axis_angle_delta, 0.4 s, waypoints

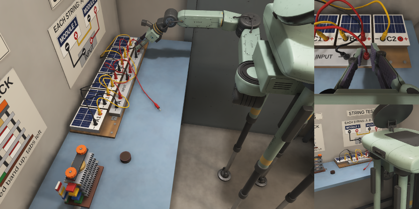R 735 -396 70, 69 -4 -72, -6 -100 0, 20. Camera 499 699 806, 8 -67 -74, -99 -12 -1

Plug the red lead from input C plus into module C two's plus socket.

position: -3.1 1.9 7.5; rotation: 0.11 0.81 -0.58 5.4
